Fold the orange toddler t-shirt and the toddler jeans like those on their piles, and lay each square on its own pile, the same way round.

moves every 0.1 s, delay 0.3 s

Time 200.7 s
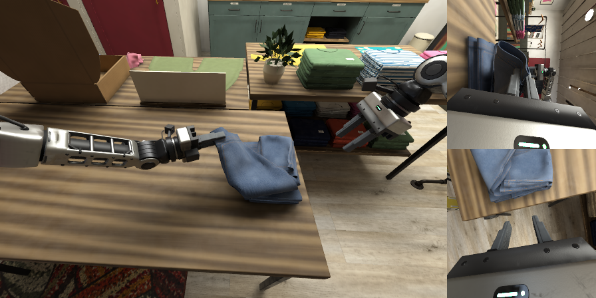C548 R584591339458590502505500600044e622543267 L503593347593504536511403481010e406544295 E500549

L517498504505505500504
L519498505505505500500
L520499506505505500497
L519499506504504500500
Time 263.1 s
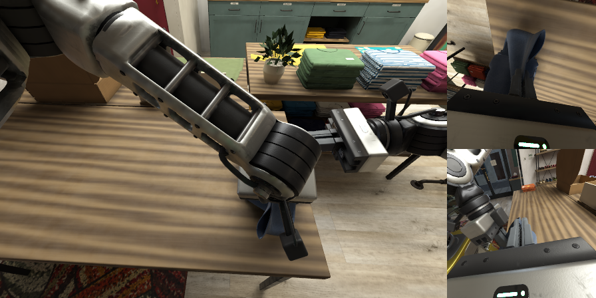C548 R531560309401516505504495600004e629531252 L526586296519594528402516513004e455505304 E500549

R501500502 L498493502492488496500
R501500502500500501500 L497493502492487495500
R501500502499500501500 L497492502492487495500
R501501501499500501500 L498492502492487495500
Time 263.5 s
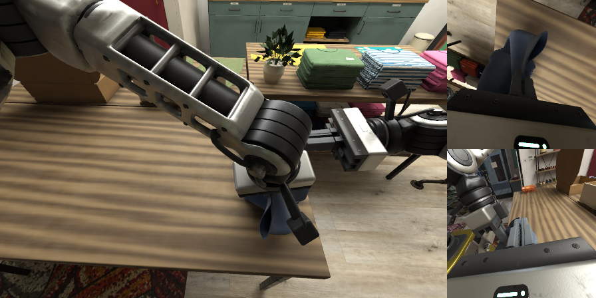C548 R532560310401515505504496600004e629531253 L525583296521595522403523495004e450506305 E500549

R502501502 L499492502492486495500
R502501502499500501500 L499493503491486495500
R502500502 L499493503491486495500
R501500502 L499493503491486495500
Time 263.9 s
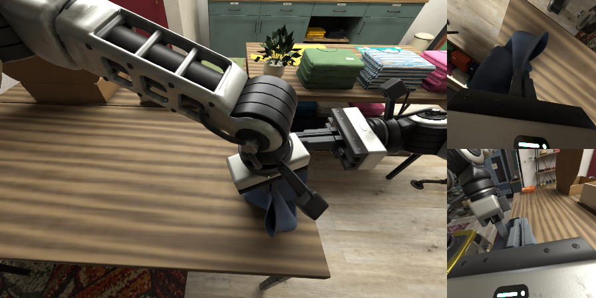C548 R532560310401514504504497600004e629531253 L524580297525596514408528474004e443507306 E500549

R501500502500500501500 L499493502491486494500
R502500502499500502500 L500493503491485494500
R502500502 L500493504491485495500e489502499
R502501503499501501500 L501493504491486495500e489502499
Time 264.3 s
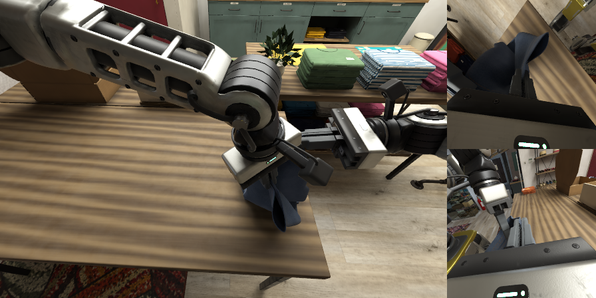C548 R533560311401513504504498600004e628531254 L524577298530595507418529451004e438509306 E500549

R502501503499501501500 L501493504491486495500e490503499
R502501502499500502500 L500494505492486495500e490504499
R502500502 L500494506492487495500e490505499
R503501502499500501500 L501494506492487495500e490505499
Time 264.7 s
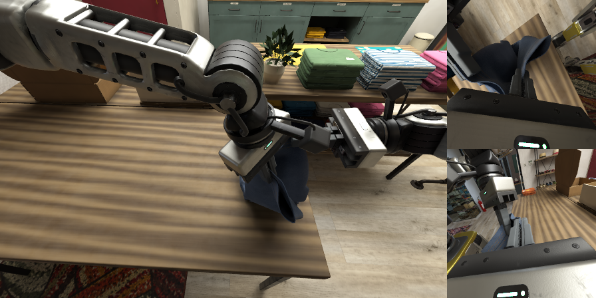C548 R534560312401511505505499600004e628532254 L524574300537593501433527431004e433511305 E500549

R503501502499500501500 L501495507492487495500e491503498
R503501502499500501500e500500501 L501495506492487495500
R503500502499500501500e500498501 L501495507492487495500
R502500502499500501500e500498501 L501495507492488495500
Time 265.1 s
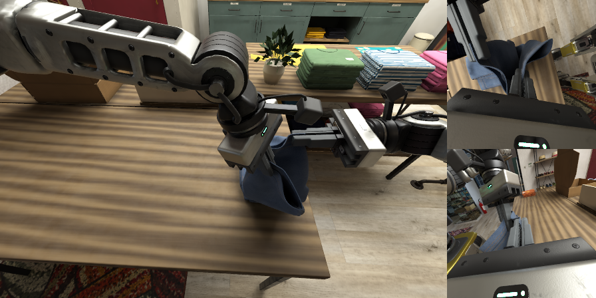C548 R535561313400509505505500600004e628532255 L524572302543590498451522416004e429513305 E500549

R502501502 L501496507493489496500
R503501502499500501500 L502496506494490496500
R503501501 L502496505494490496500
R502501501500500501500 L501496506494491497500
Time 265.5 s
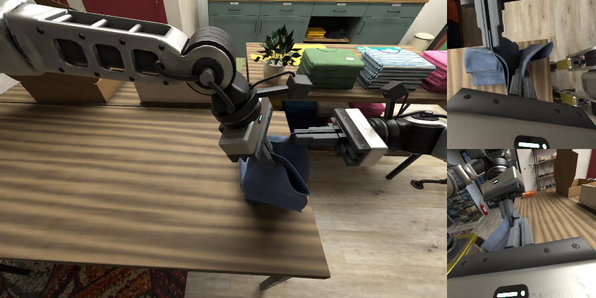C548 R536561314400507504505502600004e628532255 L525569305550587497467515407004e425514304 E500549

R502501502 L501496506495492497500
R502500502 L502497505495492497500
R502500501499500501500 L501498504496493497500e499498499
L501498503497495498500e498492498
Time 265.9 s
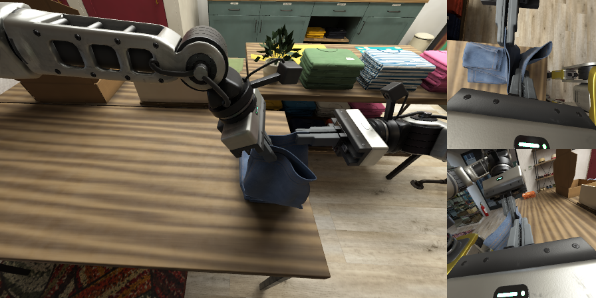C548 R537561315400506504505502600004e628532255 L525568308555583496484506402004e423516304 E500549

R501501500 L500498502498497499500
L500499501
hold
hold
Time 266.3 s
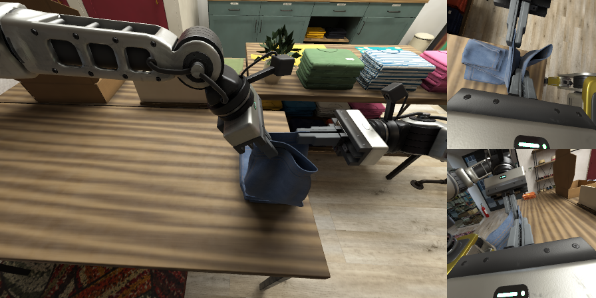C548 R537561315400505504504503600004e628532256 L526567310559581497494501400004e422515303 E500549

hold
hold
hold
hold
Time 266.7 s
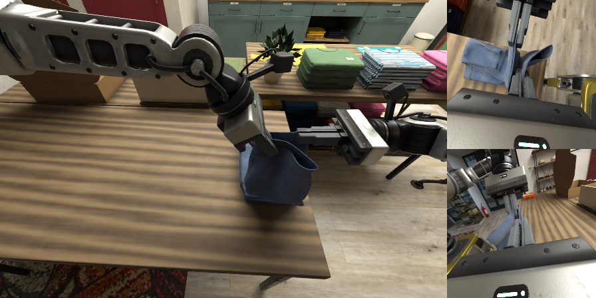C548 R538561315400505504504503600004e628532256 L526566310559581497495500400004e422514303 E500549

hold
R502502499500497500536
R504505497501493500500
R505507496501490500500
R505507496501488501500
R505506496501488501500
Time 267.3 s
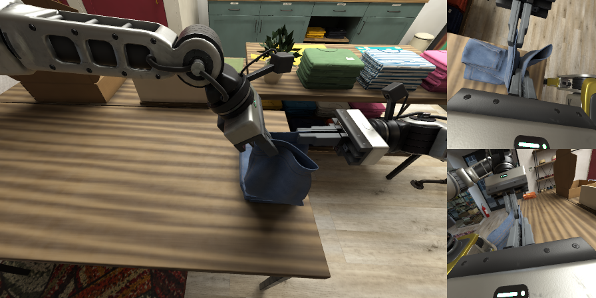C548 R538561315400505504504503600005e628533256 L526566310559581497495500400004e422514303 E500549

R505506496501488501500
R505506495501489501500
R504506496501491500500
R502503498501495500500
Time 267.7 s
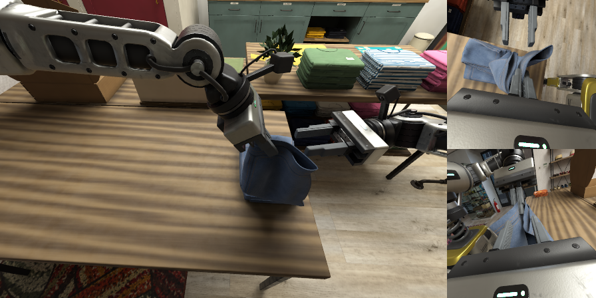C548 R540564313401504486486501599040e625534262 L526566310559581497495500400004e422514303 E500549

hold
hold
hold
hold
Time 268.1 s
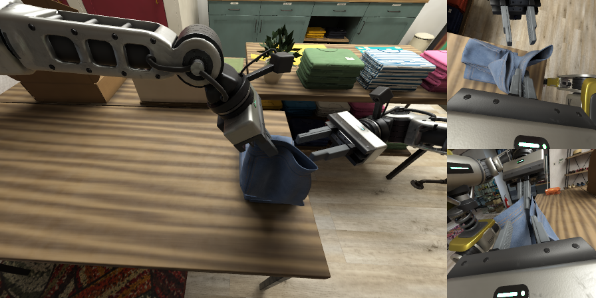C548 R542567312404503474474500596040e623535267 L526566310559581497495500400004e422514303 E500549

R500500499500500500540
R503501493500500501540
R506503487499500502540
R506503485499500503540
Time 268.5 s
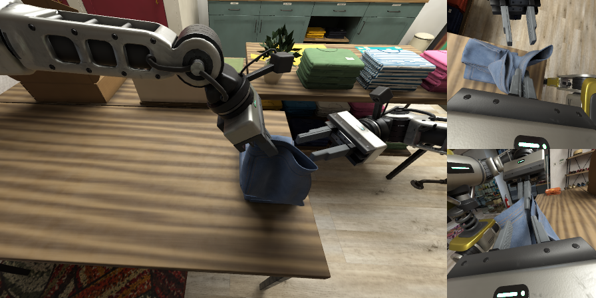C548 R542567312404503474474500596040e623535267 L526566310559581497495500400004e422514303 E500549

R504502486499500503540
R503502489499500503540
R502502492499500503531
R499502496500504503500
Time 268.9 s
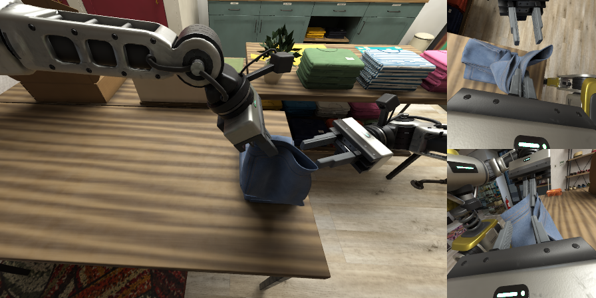C548 R543567308404501474474500596040e625536263 L526566310559581497495500400004e422514303 E500549

R497501498500509502500
R494501499500511502500
R491500500500511502500
R489501501499510502500
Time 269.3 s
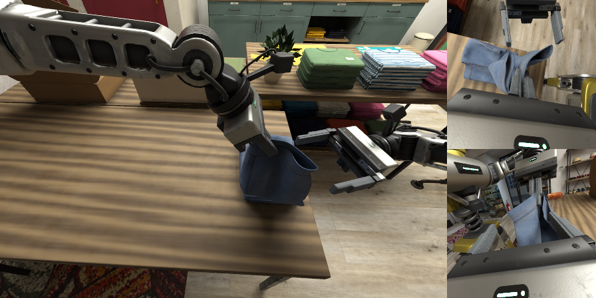C548 R544568304403496476476500597110e626536260 L526566310559581497495500400004e422514303 E500549

R489501501499508501500
R488501501500506501500
R486501501500505501500
R485501502500504501500
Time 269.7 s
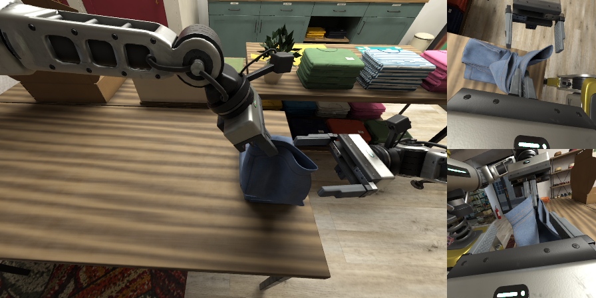C548 R541569304401493492492500600110e628536255 L526566310559581497495500400004e422514303 E500549

R484501503500504502500
R483501503500504502500
R484501502500503501500e497502508
R490500502500502500500
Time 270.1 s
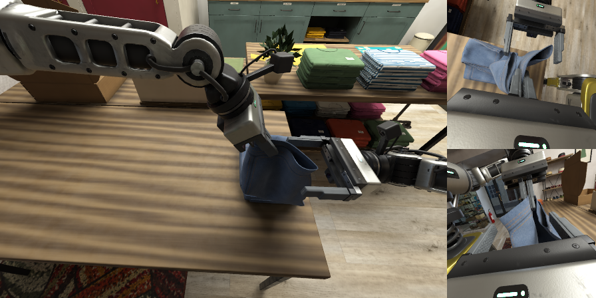C548 R535569304400491500500500600110e627537255 L526566310559581497495500400004e422514303 E500549

hold
hold
hold
hold
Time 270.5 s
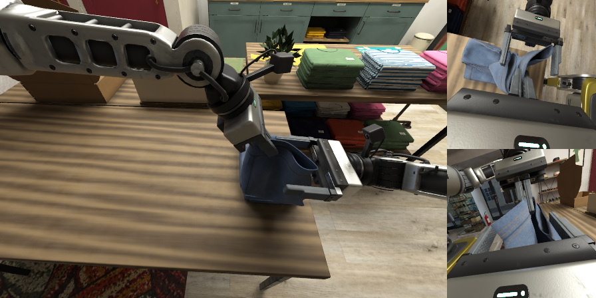C548 R529570306401489504505500600110e626539258 L526567310559581497495500400004e422514303 E500549

hold
L498500501
L495501503
L493501504
L492501505
L492501506
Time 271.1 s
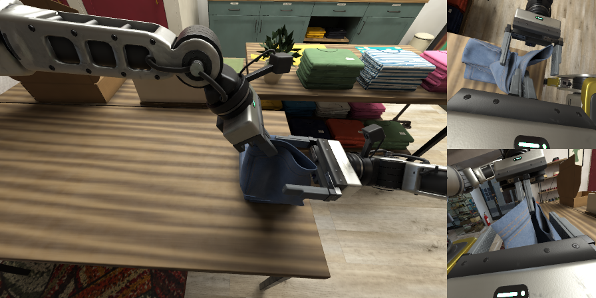C548 R528570306401490505505500600110e626539258 L525567310559581497495500400004e422514303 E500549

L492501506
L493501505
L495501504
L497501502
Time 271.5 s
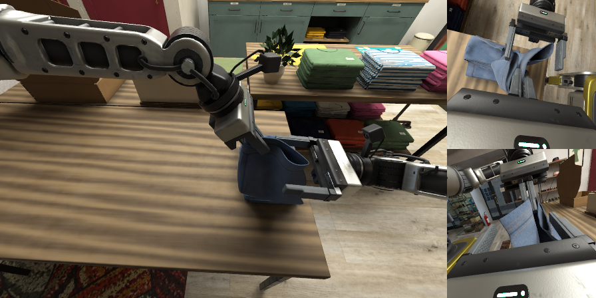C548 R529570306401490505505500600110e626539258 L522568312559581497495500400004e419516303 E500549

hold
hold
hold
hold
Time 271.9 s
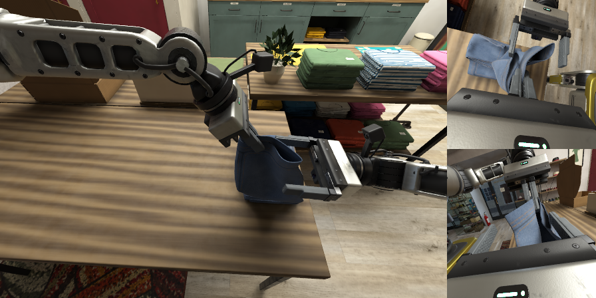C548 R529570306401490505505500600110e626539258 L520568314559580497495500400004e417516302 E500549

hold
R500500500500500500497
R500500501500500500496
R500500502
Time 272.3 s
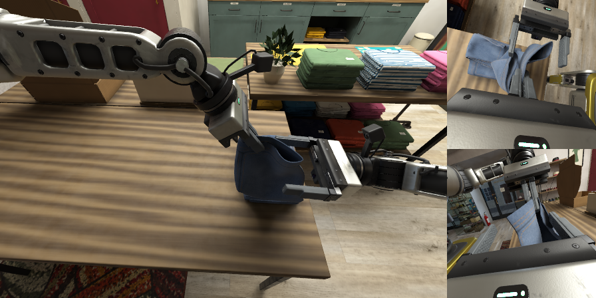C548 R529570306401490505505500600110e626539258 L520568314559581497495500400004e417516302 E500549

R500500502500500500497
R500500502
R500500502500500500497
R500500502
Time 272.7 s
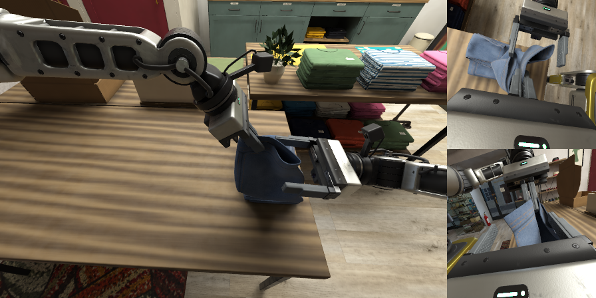C548 R529570306401490505505500600103e626539258 L520568314559581497495500400004e417516302 E500549

R500500503500500500497
R500500503
R501500503500500500497
R501500503
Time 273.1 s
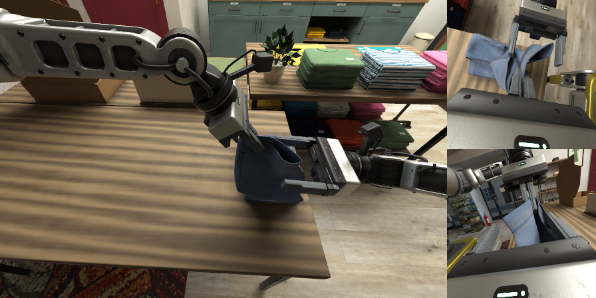C548 R529570307401490505505500600097e626539259 L520568314559581497495500400004e417516302 E500549

R500500503500500500497
R500499503
R500499503500500500497
R500500504
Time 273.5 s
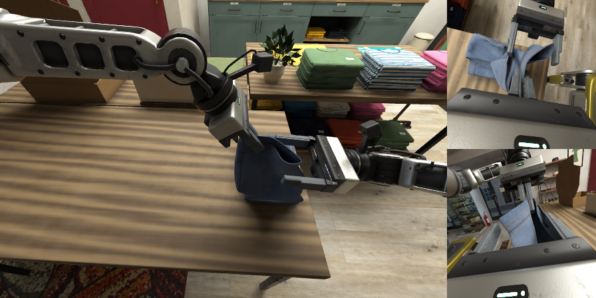C548 R529570308401490505505500600091e626539260 L520568314559581497495500400004e417516302 E500549

R501500504500500500497
R501500504
R500500504500500500497
R500500504
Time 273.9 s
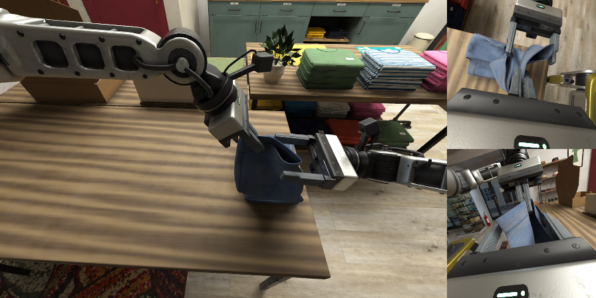C548 R529569310401490505505500600085e625539261 L520568314559581497495500400004e417516302 E500549

R500500504500500500497
hold
R500500501500500500497
hold
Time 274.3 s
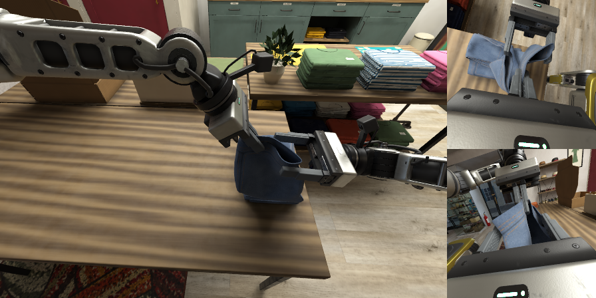C548 R529569312401489504505500600079e625540261 L520568314559581497495500400004e417516302 E500549

R500500500500500500497
hold
R500500499500500500497
hold
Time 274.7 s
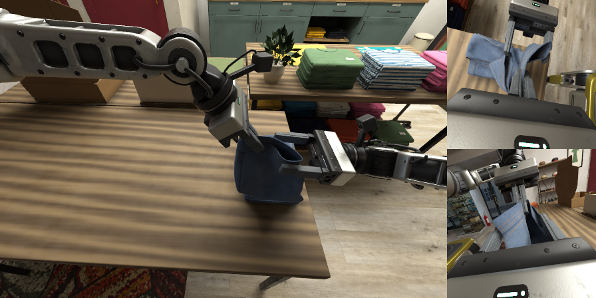C548 R529569312401489504504500600073e625540262 L520568314559581497495500400004e417516302 E500549

R500500500500500500497
hold
R500500500500500500497
hold
